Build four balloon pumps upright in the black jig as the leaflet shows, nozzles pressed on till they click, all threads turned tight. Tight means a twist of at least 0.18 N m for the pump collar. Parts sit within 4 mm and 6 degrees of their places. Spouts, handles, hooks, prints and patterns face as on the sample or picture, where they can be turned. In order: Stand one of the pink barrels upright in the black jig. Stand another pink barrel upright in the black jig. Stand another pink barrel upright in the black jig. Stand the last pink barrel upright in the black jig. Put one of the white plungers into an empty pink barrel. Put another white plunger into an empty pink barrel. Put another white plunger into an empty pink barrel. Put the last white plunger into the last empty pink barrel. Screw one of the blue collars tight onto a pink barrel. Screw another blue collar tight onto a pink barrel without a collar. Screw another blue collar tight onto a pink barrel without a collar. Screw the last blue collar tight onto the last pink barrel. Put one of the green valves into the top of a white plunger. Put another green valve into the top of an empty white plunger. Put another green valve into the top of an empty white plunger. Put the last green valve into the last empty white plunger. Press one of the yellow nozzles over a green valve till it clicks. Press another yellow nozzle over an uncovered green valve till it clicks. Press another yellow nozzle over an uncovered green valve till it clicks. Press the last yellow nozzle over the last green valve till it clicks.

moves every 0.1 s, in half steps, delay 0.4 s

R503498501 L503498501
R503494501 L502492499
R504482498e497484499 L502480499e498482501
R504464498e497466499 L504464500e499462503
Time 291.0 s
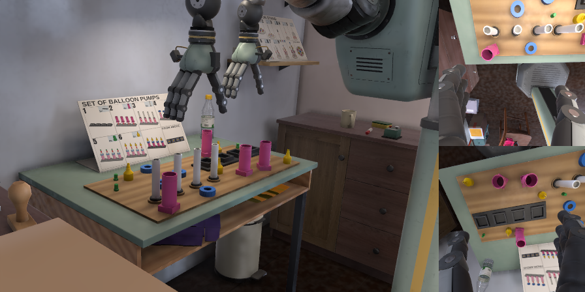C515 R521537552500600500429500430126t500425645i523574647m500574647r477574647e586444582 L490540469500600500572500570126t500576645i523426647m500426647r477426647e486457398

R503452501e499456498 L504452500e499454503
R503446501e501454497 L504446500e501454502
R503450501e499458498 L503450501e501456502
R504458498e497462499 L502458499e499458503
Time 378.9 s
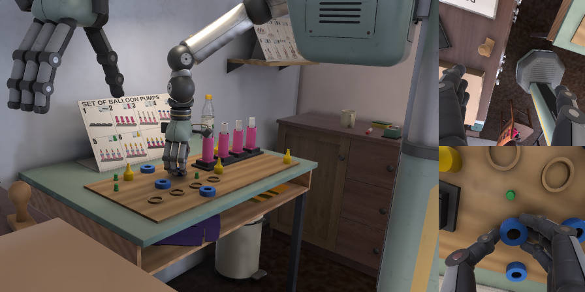C515 R474591519500600500474500403036t500475645i523519645m500529647r477519645e528475546 L454520379500600500547500588126t500576645i523426647m500426647r477426647e472437309

R529416531500474500500
R532422538500468500500
R538434546499460498500
R546446553499456498500
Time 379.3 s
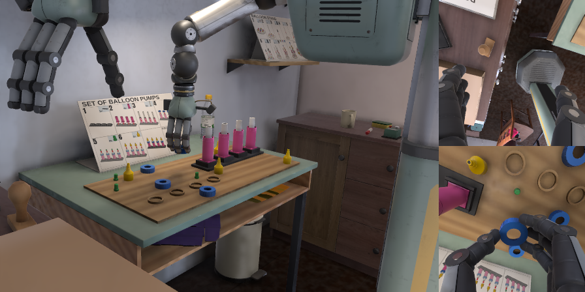C515 R476573522499600500482500402036t500475645i523519645m500529647r477519645e532465551 L454520378500600500547500588126t500576645i523426647m500426647r477426647e472437309

R552460559500452500500
R553470561500448500500e563474520
R553478563500446500500e562478516
R553486563500446500500
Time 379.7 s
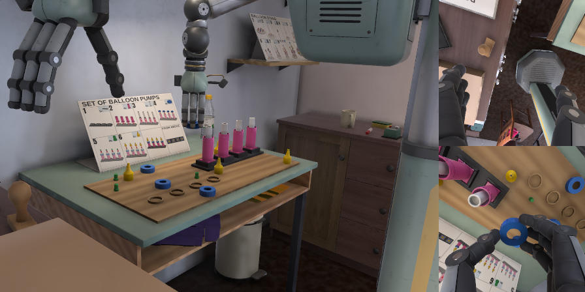C515 R483557531499600500509500400036t500475645i523519645m500529647r477519645e543454557 L454520379500600500547500588126t500576645i523426647m500426647r477426647e472437309

R556492564500446500500
R556494564502446499500
R554498565502444499500
R553502563500446500500
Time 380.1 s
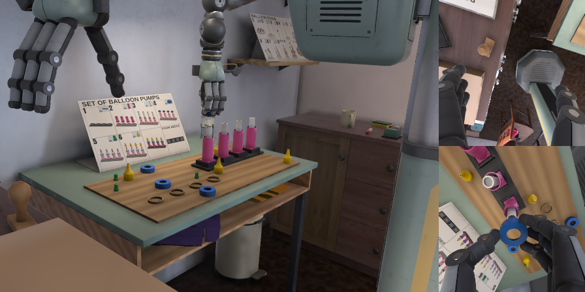C515 R494551545499600500546500411036t500475645i523519645m500529647r477519645e558448562 L454520379500600500547500588126t500576645i523426647m500426647r477426647e472437309

R553506563500446500500
R552512559502448499500
R545522549502456499500e532522502
R531526536501468502500e521526501
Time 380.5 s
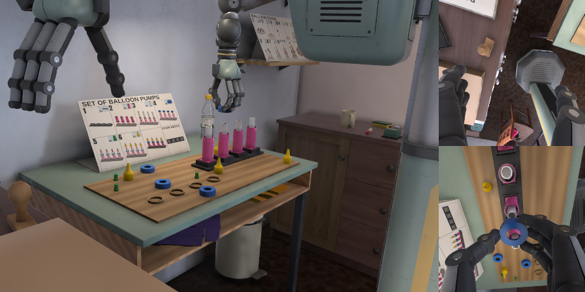C515 R506550559499600499578500438036t500475645i523519645m500529647r477519645e572448565 L454520379500600500547500588126t500576645i523426647m500426647r477426647e472437309

R520526522501482502500e512520501
R509520509502492499500e501516502
R503510501e496510502
R501502497e498502501
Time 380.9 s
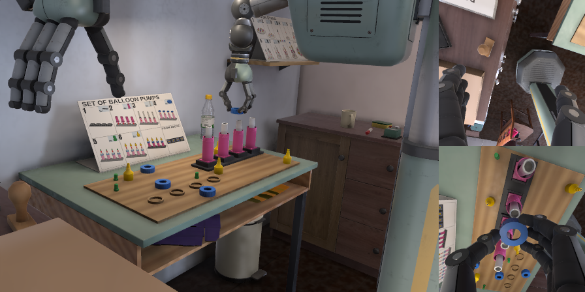C515 R516554571500600499595500468036t500475645i523519645m500529647r477519645e583451565 L454520379500600500547500588126t500576645i523426647m500426647r477426647e472437309

hold
hold
hold
hold
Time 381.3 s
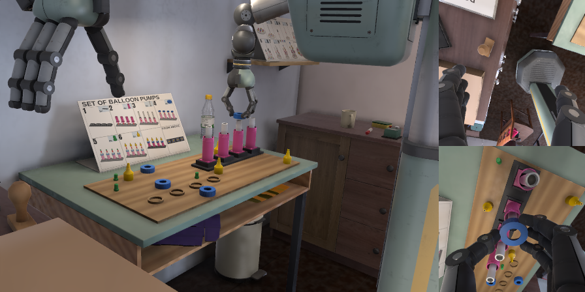C515 R518558574500600500597500474036t500475645i523519645m500529647r477519645e584455566 L454520379500600500547500588126t500576645i523426647m500426647r477426647e472437309

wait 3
R499506498
R500514500
R500516500i500498500m500484496
R502516499
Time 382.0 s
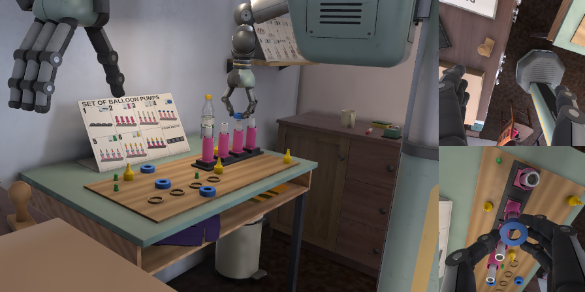C515 R518558573500600500597500474036t500475645i523519645m500529647r477519645e584455565 L454520379500600500547500588126t500576645i523426647m500426647r477426647e472437309

R502520499499500503500
R502524499
R504528498e491520500
R501530497e491522500
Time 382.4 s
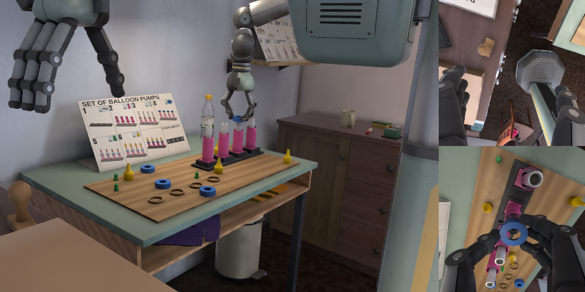C515 R517562573500600500597500474036t500475645i523519645m500529647r477519645e583456566 L454520379500600500547500588126t500576645i523426647m500426647r477426647e472437309

R502524499
R502514499
hold
hold
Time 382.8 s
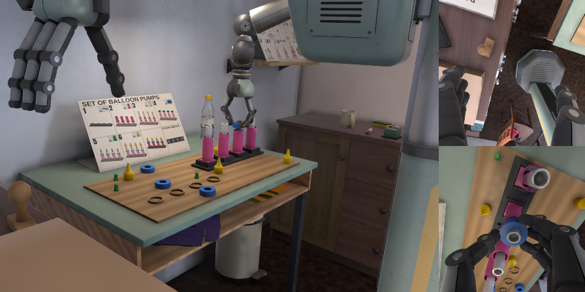C515 R517567573499600499597501474036t500475645i523519646m500529647r477519645e582458566 L454520379500600500547500588126t500576645i523426647m500426647r477426647e472437309

hold
hold
R502504499500526500500
R504504498500558500500
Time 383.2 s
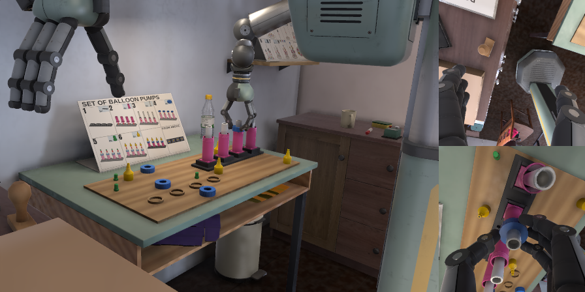C515 R517569573499600500597501474036t500475645i523519646m500529647r477518644e582460566 L454520379500600500547500588126t500576645i523426647m500426647r477426647e472437310

R504504498500584500500
R504504498498600501500
R504504498497608499500e498508501
R504504498499610498500
R504504498500612500500
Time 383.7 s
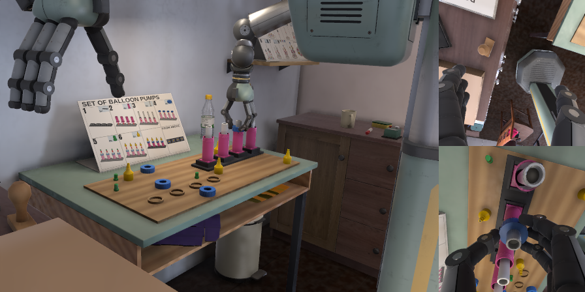C515 R517569574499600500585501448036t500475645i523519645m500529647r477518644e582461566 L454520379500600500547500588126t500576645i523426647m500426647r477426647e472437310

R505504497500610500500e506508499
R506504499498610501500
R504504498497610499500
R504504498497612499500e494504501
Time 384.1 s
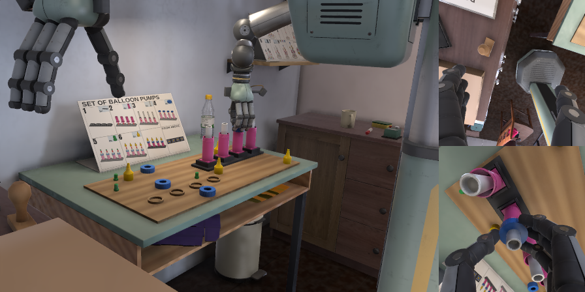C515 R518569574499600500521500402036t500475645i523519645m500529647r477518644e583463566 L454520379500600500547500588126t500576645i523426647m500426647r477426647e472437310

R501504497500610500500
R501504497500610500500
R502504499498610501500
R502504499498610501500
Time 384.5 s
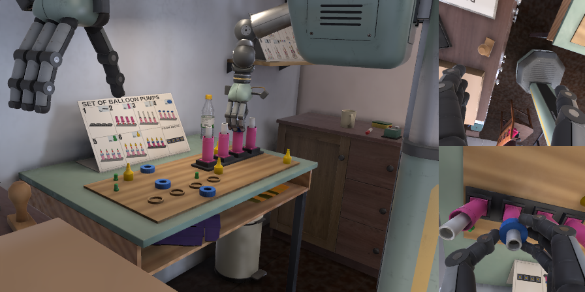C515 R518569574499600499452499412036t500475645i523519645m500529647r477518644e584465566 L454520379500600500547500588126t500576645i523426647m500426647r477426647e472438309

R502504499499610498500e497506499
R501504497499608498500
R499504498498610501500
R502502499498610501500e500504500
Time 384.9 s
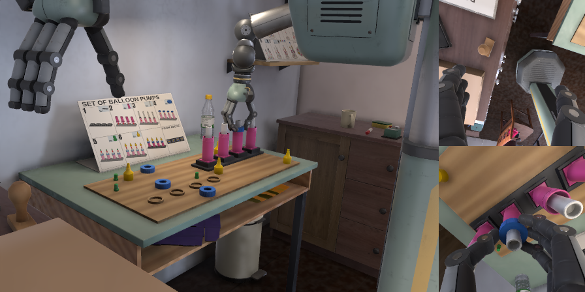C515 R518569574498600500403498476036t500475645i523519645m500529647r477518644e585466565 L454520379500600500547500588126t500576645i523426647m500426647r477426647e472437310

R502504499500608500500t500508498i500499500m500489497
R500504500500592500500t500503499i500499500m500496499
R502504499500570500500t500499500i500501500m500501500
R503504501500542500500r500501500
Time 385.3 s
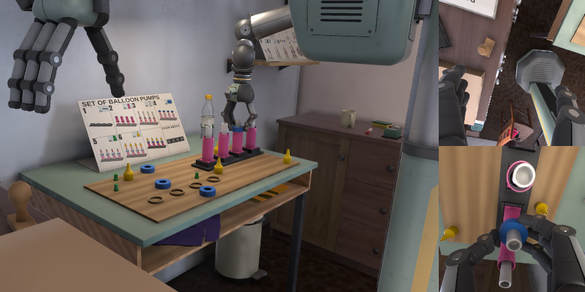C515 R518570574499600500416499554036t500475645i523519645m500529647r477518644e585467565 L454520379500600500547500588126t500576645i523426647m500426647r477426647e472437310

Rt500499500i500502500m500501500r500502500
Rm500501500
Rt500497500i500504500m500503500r500504500
Rt500493500i500509500m500506500r500509501
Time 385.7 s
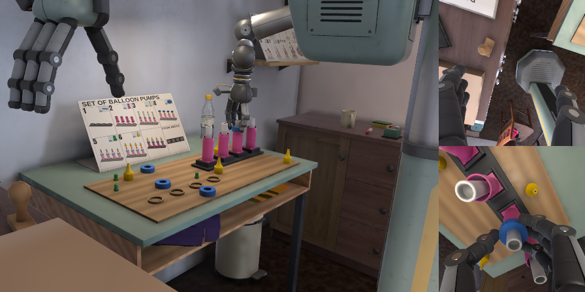C515 R518570574498600500470499595038t500473645i523519646m500529646r477518644e585468565 L454520379500600500547500588126t500576645i523426647m500426647r477426647e472437310

R502498499500496500500t500492500i500510501m500505500r500510502
R502498499500474500500t500493500i500508501m500502500r500509502
R504498498500448500500t500498500m500499500
R504498498502422499500m500498500
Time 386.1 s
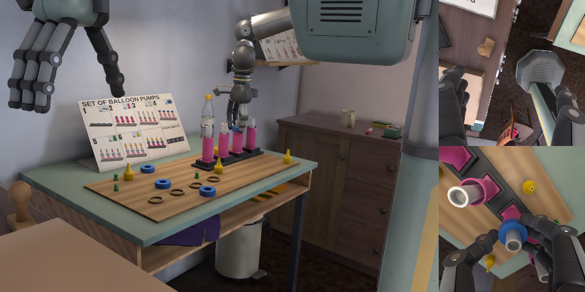C515 R518570574498600500475500597043t500471645i523522646m500531646r477521644e586468565 L454520379500600500547500588126t500576645i523426647m500426647r477426647e472437310

R503498496502402499500t500501500i500502500m500497500e492490502
R501498497500396500500t500501500i500501500r500501500
R500498500501396502500
R502498499503396501500
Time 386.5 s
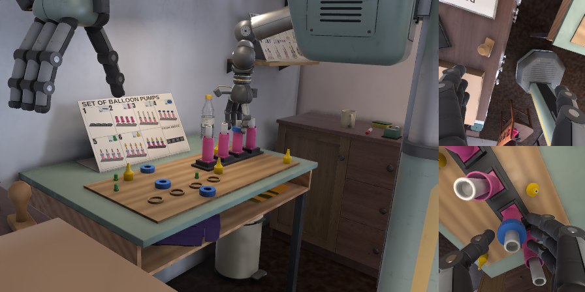C515 R518570574499600500450500587052t500465645i523531647m500534646r477531646e586468565 L454520379500600500547500588126t500576645i523426647m500426647r477426647e472437309

R502498499502394499500
R502498499502396499500e494490501
R502498499500396500500
R502498499500396500500
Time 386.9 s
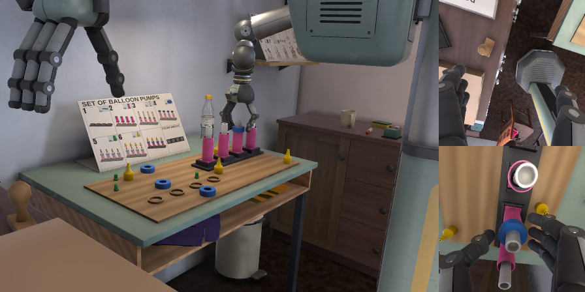C515 R518570574499600500406499535049t500466645i523532647m500532646r477531646e585467565 L454520379500600500547500588126t500576645i523426647m500426647r477426647e472437309

R502498499503394501500
R502498499503394501500
R501500497502394499500e489490501
R501500497502394499500
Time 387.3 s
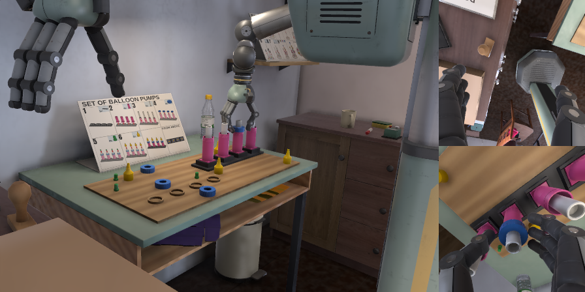C515 R519570574499600500414499449049t500466645i523532647m500532646r477532646e585465566 L454520379500600500547500588126t500576645i523426647m500426647r477426647e472437310

R500498500500396500500
R502498499500396500500
R502498499503396501500
R502498499503396501500e492488502
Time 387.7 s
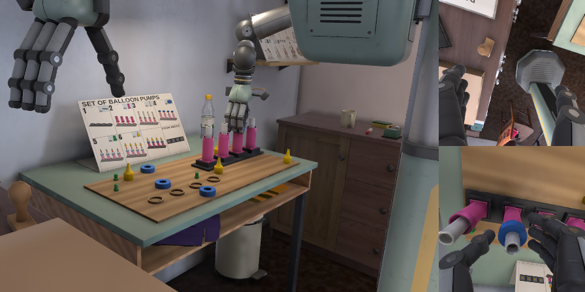C515 R519570573498600501467500405049t500466645i523532647m500532646r477532646e585464566 L454520379500600500547500588126t500576645i523426647m500426647r477426647e472437310

R502498499502396499500
R500498500502394499500
R502498499500394500500
R502498499500394500500
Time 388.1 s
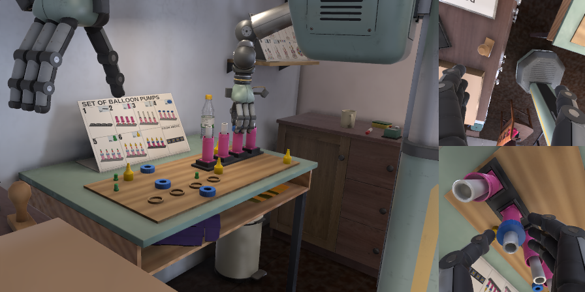C515 R518570573498600500545501411049t500466645i523532647m500532646r477532646e584463566 L454520379500600500547500588126t500576645i523426647m500426647r477426647e472437310

R502498499503394501500
R502498499503394501500
R502498499500396500500
R502498499500396500500
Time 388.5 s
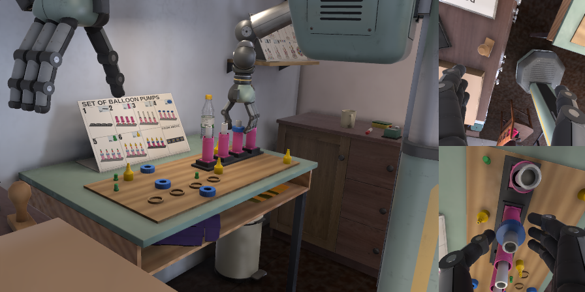C515 R518570574498600500595501470049t500466645i523532647m500532646r477532646e583461566 L454520379500600500547500588126t500576645i523426647m500426647r477426647e472437310

R499498498503398501500t500501500i500498500m500499500r500499500
R501498497503412501500t500504500i500495500m500495500r500495500
R502498499500434500500
R502498499500462500500t500505500i500496500m500495500r500495500
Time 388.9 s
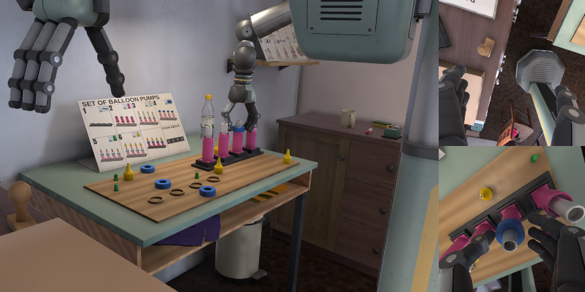C515 R518570574498600499583502556049t500466645i523532647m500532646r477532646e583460566 L454520379500600500547500588126t500576645i523426647m500426647r477426647e472437310

Rt500504500
Rt500501500m500499500r500499500
Rt500507498i500497499m500496499r500497499
R502498499500504500500t500513496i500493498m500493498r500494498
